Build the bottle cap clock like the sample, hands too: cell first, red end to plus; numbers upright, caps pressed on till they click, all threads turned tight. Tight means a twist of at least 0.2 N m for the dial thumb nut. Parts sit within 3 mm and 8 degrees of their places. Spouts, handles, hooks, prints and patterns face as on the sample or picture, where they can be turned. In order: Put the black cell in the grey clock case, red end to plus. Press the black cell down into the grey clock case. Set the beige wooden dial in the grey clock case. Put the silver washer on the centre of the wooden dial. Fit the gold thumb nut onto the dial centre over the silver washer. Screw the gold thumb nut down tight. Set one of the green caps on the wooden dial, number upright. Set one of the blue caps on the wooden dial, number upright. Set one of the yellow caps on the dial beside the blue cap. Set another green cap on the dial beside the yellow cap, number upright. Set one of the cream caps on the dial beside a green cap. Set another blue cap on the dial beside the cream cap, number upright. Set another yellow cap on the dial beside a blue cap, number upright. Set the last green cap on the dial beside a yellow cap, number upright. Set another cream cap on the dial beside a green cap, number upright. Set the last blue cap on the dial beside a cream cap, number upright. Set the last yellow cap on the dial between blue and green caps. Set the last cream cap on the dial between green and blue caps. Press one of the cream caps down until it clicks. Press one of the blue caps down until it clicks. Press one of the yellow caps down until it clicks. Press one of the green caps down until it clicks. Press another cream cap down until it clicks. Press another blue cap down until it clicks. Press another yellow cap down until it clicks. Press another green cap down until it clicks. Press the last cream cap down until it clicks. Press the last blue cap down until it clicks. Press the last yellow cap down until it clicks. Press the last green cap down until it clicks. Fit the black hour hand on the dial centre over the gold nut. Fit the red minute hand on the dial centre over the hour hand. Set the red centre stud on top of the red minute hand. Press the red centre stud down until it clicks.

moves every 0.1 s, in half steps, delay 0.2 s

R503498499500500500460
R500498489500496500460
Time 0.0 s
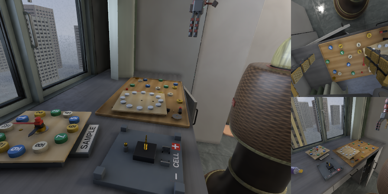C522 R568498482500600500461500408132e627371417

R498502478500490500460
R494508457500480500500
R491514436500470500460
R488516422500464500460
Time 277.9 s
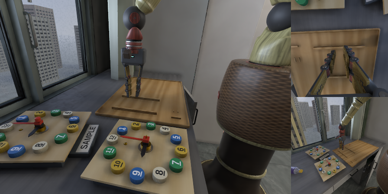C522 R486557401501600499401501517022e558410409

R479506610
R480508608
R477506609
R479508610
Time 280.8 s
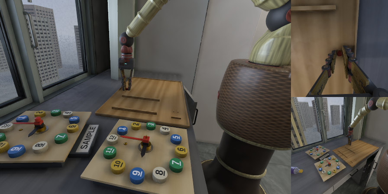C522 R472576469501600500401501515014e546434447

hold
hold
hold
hold
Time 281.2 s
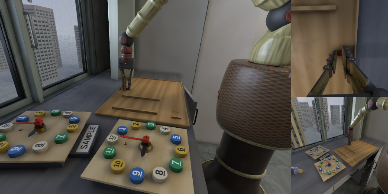C522 R472576469501600500401501515013e546434447

hold
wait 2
R504496500
hold
R504496501
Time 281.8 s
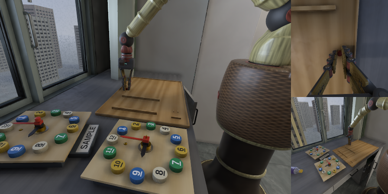C522 R472576469501600500401501515012e546434447

hold
hold
R503482499
R505464493
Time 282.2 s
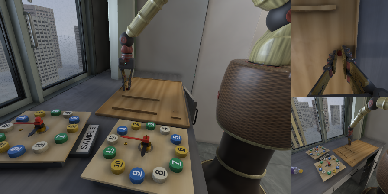C522 R472576469501600500401501515012e546434447

R508446471
R517442442
R522450414
R525464396
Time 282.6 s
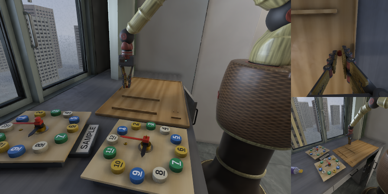C522 R473571467500600500401500516012e548429445

R527478386
R525482385
R527484386
R529484386
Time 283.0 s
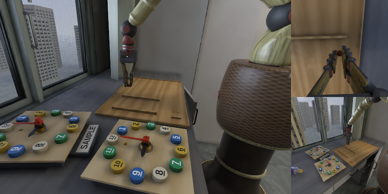C522 R477563447500600501401500515012e552419433

R527482386
R529482386
R527482386
R527482386
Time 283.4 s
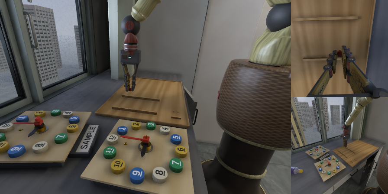C522 R482560423500600501401500516012e555414420

R527484386
R527482386
R527482386
R527482386
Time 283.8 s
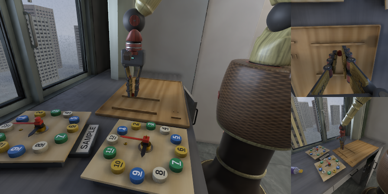C522 R487557399500600501401500516012e558410407

R527482386
R525482385
R525482385
R527484386
